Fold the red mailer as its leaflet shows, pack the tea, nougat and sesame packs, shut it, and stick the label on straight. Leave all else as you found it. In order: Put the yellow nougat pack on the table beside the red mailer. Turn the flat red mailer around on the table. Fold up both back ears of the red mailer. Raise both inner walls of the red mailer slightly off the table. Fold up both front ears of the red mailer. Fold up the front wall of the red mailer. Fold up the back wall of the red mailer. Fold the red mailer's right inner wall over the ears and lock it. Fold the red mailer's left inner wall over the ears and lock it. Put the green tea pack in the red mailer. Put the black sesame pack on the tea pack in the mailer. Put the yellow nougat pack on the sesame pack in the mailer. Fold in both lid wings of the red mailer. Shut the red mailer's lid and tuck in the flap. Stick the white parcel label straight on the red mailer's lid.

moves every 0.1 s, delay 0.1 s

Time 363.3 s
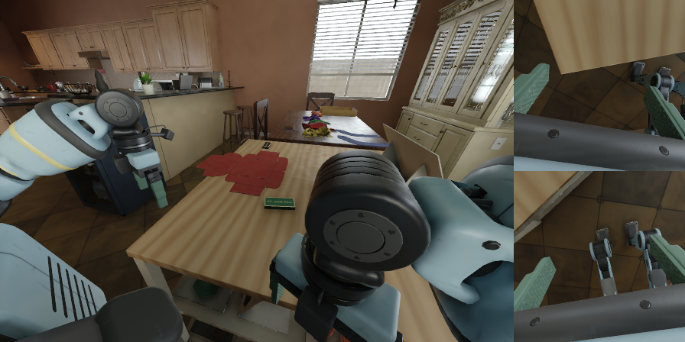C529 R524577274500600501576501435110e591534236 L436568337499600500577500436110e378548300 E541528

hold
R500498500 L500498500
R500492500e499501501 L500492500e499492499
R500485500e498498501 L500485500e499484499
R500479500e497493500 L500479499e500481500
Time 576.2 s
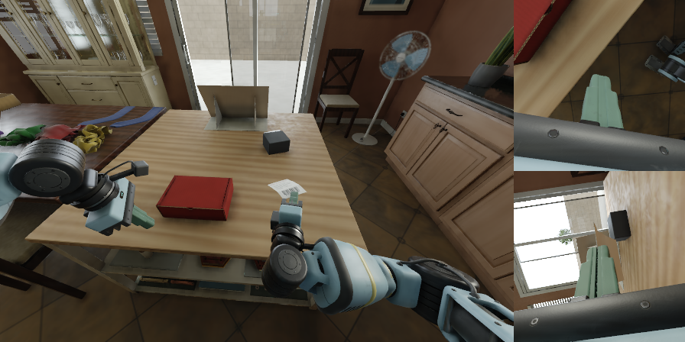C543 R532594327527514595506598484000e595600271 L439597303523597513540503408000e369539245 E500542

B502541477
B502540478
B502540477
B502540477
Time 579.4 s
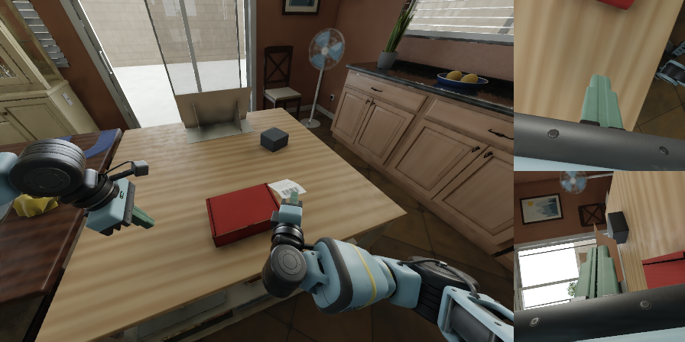C543 R532594327527514595506598484000e593600270 L439597303523597512540503408000e367539246 E500542

B500510494
B500509495
B500507496
B501505497
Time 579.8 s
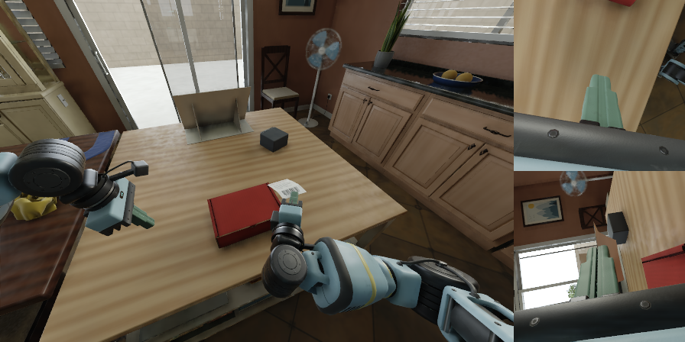C543 R532594327527514595506598484000e594600270 L439597303523597513540503408000e367539246 E500542

B501504498
hold
B500501499
hold
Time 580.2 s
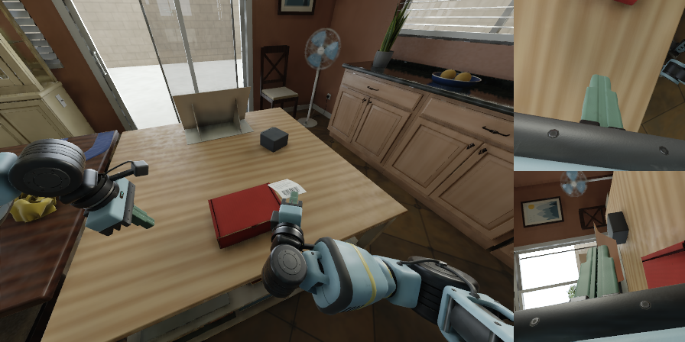C543 R532594327527514595506598484000e593600270 L439597303523597513540503408000e367539247 E500542

hold
hold
R492503500e491508496 L509501508
R484507501e481516492 L518501517
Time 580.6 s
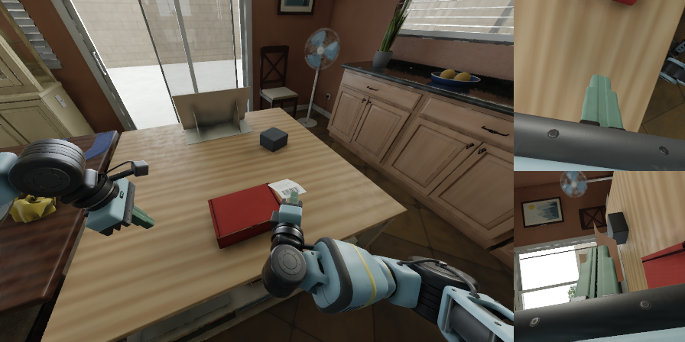C543 R532594327528514595506599484000e593600270 L439597303523597513540503408000e367539247 E500542

R477511502500501500500e472521488 L527502526500501500500
R473511502e467522485 L532502531
R471512501e465522482 L535502534
R471512501e465520481 L534501534501501500500
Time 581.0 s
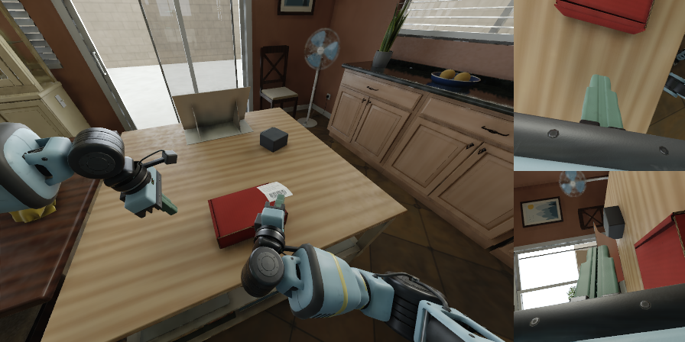C543 R521599328528514595506598484000e582608265 L451598315523597512539502408000e375537260 E500542

R471512501500501500500e464517480 L534501533
R472512501e467511485 L533502532501501500500
R475511501 L529502528
R482508501 L522501521
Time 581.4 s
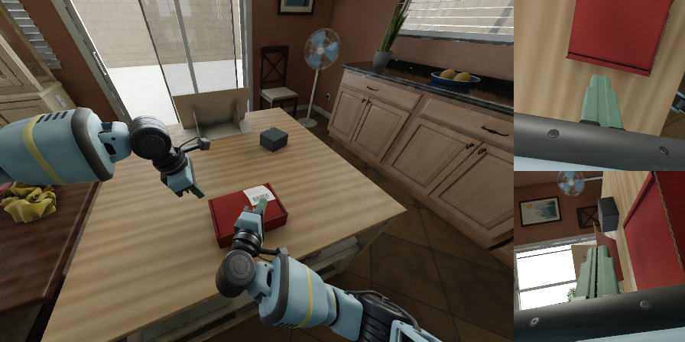C543 R509604328530514594506598483000e567615258 L466599330523597512537503407000e390537276 E500542

R490504500 L512500511
hold
hold
R500500500
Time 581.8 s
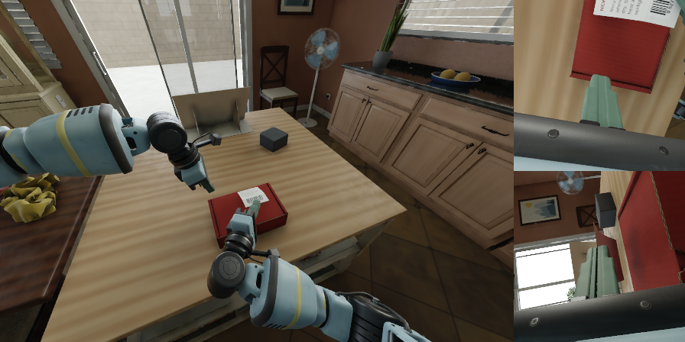C543 R505606328529514595506598484000e562616257 L470599334523597513537503407000e396537281 E500542

R500501500 L502501501
R500506500 L511504504
R500511499 L523508506
R500513498 L532511508
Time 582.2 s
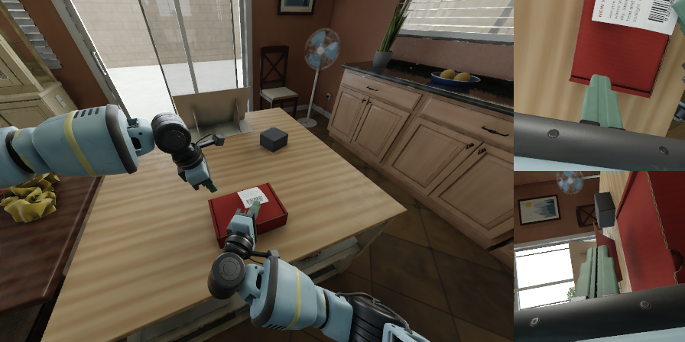C543 R505608328529514595506598484000e562616257 L473600335523597513538503407000e398538282 E500542

R500514497 L537512510e534504518
R501514497 L539513511e535504516
R502513497 L538513511e535507514
R501512496 L534518510e534511512
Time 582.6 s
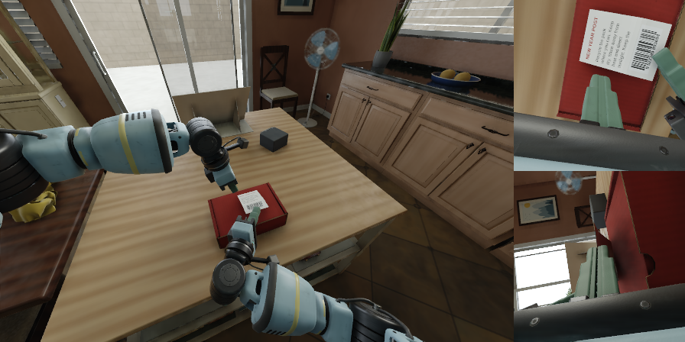C543 R505613327529514595506598484000e563617254 L489605339523597513538503407000e411540289 E500542

R501512496 L529523508e531514510
R500507498 L517526505e520515506
R500503499 L506527501e508515502
L500520500500500499500e503511501
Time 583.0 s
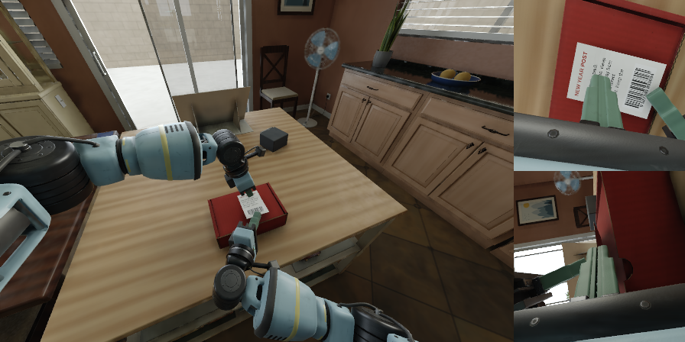C543 R505617326529514595506598484000e564618253 L499615342523597512538503407000e423545293 E500542

L499514499
L500510499
L500509498
L500507498
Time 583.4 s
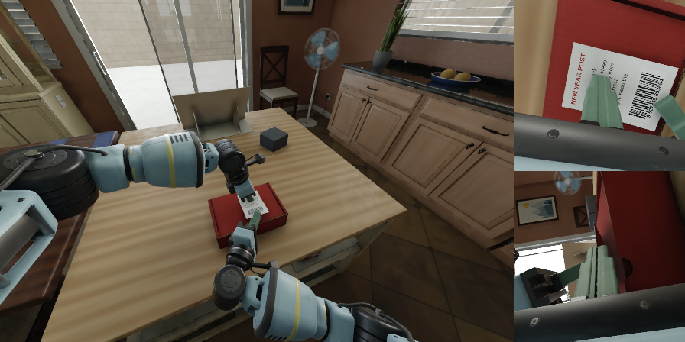C543 R506617326529514595506598484000e564618253 L499621342524596513538503407000e424549293 E500542

R500499500500500500512
R500498500
R500497500
R500497501
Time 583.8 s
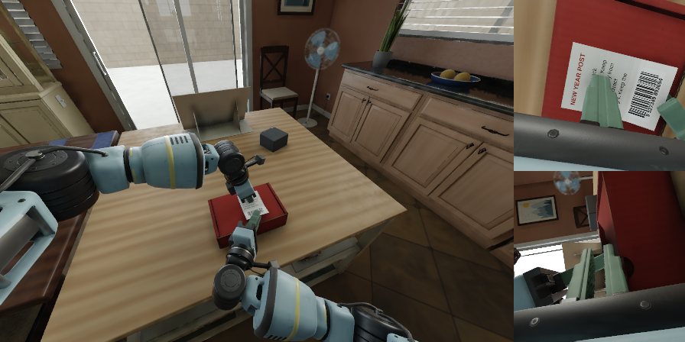C543 R505617326529514595506598483012e564618253 L499621342524596513538503407000e424550293 E500542

R501497499
R506497488e508501497
R513497479e516504493
R524491484e524503494
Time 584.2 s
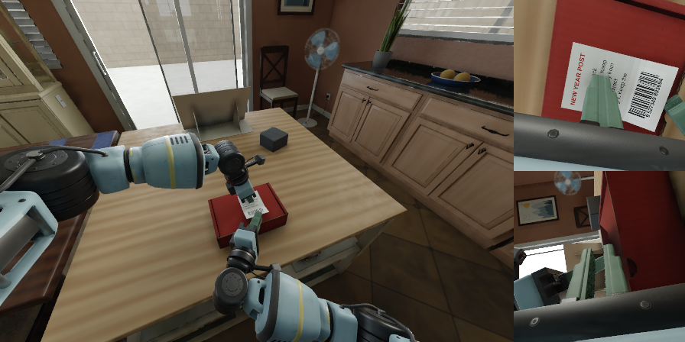C543 R507616323529514595506598484012e565619252 L499622342524596513538503407000e424550293 E500542

R533484494500500500540e529503493 L500503499
R539480504500501500540 L500498500
R539482510500501500540 L500491500500501501540
R538485515501500500540 L501487498500500500540
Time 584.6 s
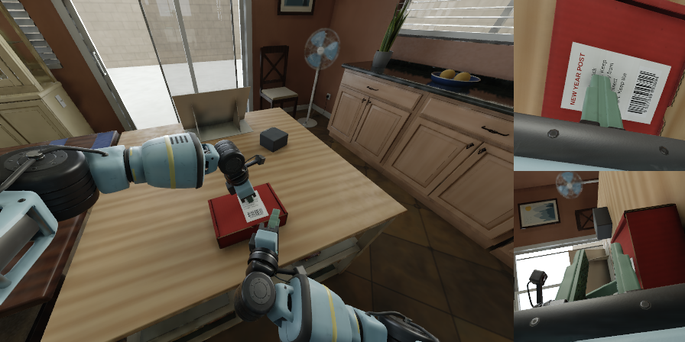C543 R524608322530514594506598483042e580619250 L499620341523597512537503407007e424549293 E500542

R538489518501500500528e534490504 L503488494500500500540
R538491520e533488505 L504494489500500500540
R538492521e532488503 L505498487500500500530
R534494519e528489501 L503504492
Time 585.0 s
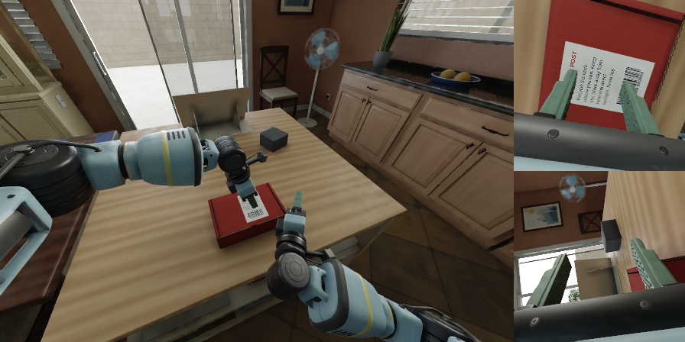C543 R538604329529514595506599484070e591616251 L501617338523596513537503407058e423547293 E500542

R528494516 L501508497
R516496509 L500511499
L500511500
L500510498
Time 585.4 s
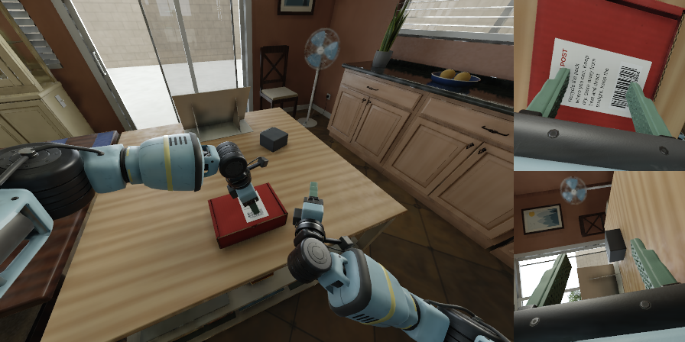C543 R548602335530514595506599484070e601612251 L501620337523596513537503407066e423548293 E500542

L500508497
R500501500 L500506497
hold
hold
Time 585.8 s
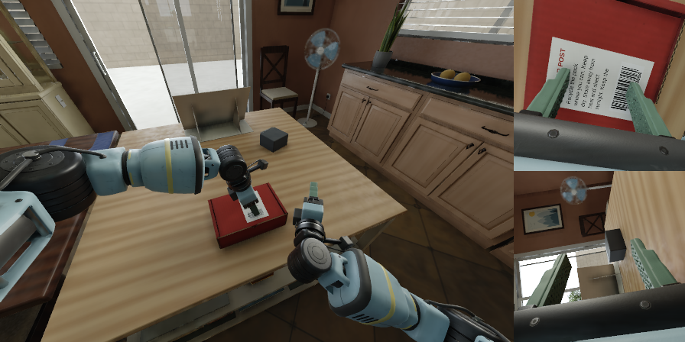C543 R548602335530514595506599484070e601612251 L501622337524596513537504407066e423549293 E500542

L500504497
L500493498e502493501
L498479498e498485500
L491464496e487479497
L480460490e476478493
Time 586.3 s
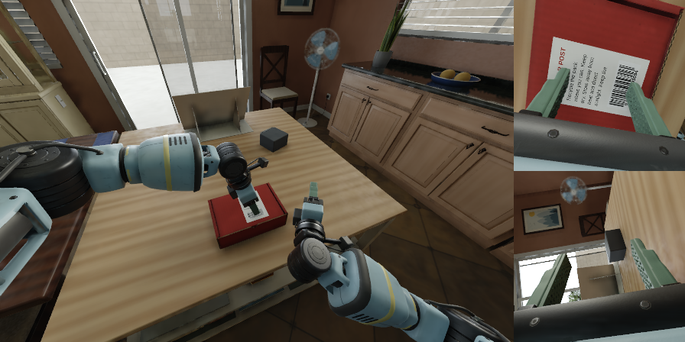C543 R548602335530514595506599484070e601612251 L500616336523596513537503407066e420544292 E500542

L470466484e466480488
L463474479e459484483
L460480476e458489480
L459480476e457490476
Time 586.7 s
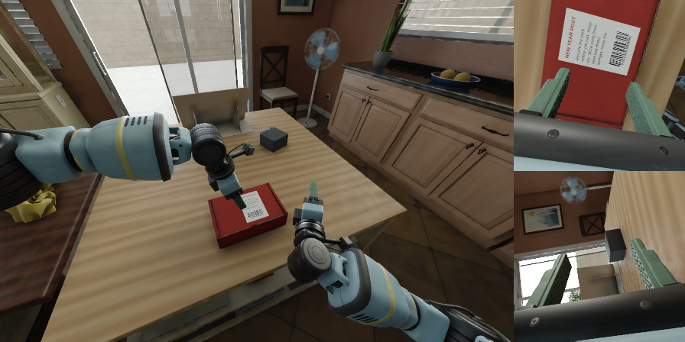C543 R548602335530514595506599484070e601612251 L489603329523596513537503407066e408538288 E500542

L458481475e459489473
L460482475
L467484479
L474489484
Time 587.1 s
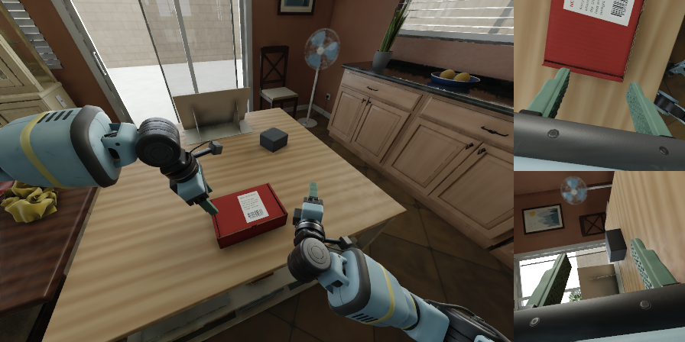C543 R548603335530514595506599484070e601612251 L470595318523596513538503407066e387534274 E500542

L486493492
hold
L500500500
hold
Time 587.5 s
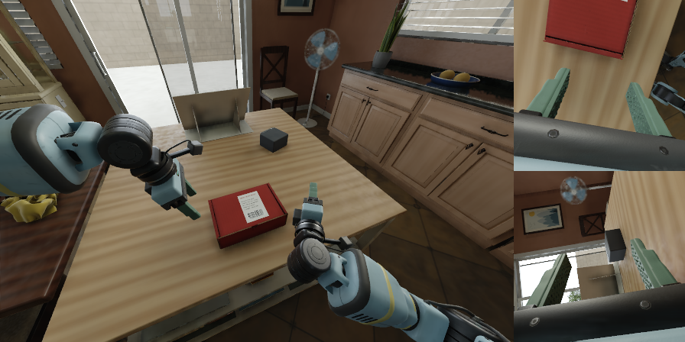C543 R548603335530514595506599484070e601612251 L464592315523596513537503407066e384534270 E500542

hold
hold
hold
hold
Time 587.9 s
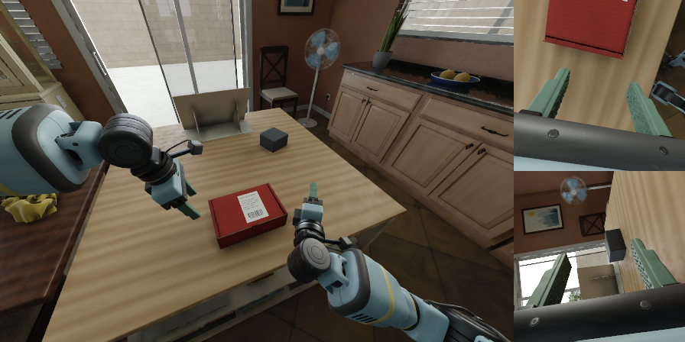C543 R548603335530514595506599484070e601612251 L464592315523596513537503407066e384534270 E500542

hold
hold
hold
hold
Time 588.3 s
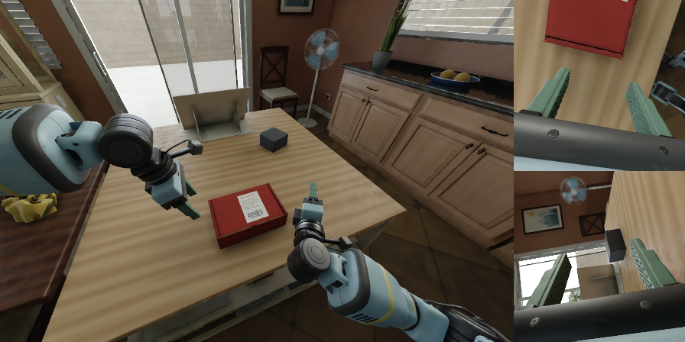C543 R548603335530514595506599484070e601612251 L464592315523596513537503407066e384534270 E500542

done
